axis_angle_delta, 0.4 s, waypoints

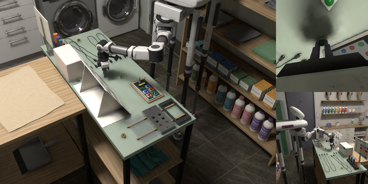R 634 -201 24, -1 0 -100, 60 80 -1, 16. Base. Camera 1744 911 1287, -59 -44 -68, -61 79 2

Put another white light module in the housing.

position: 0.0 0.0 1.0; rotation: -0.32 -0.39 0.86 0.6; gripper: 0.0
base: 0.0 0.0 0.0
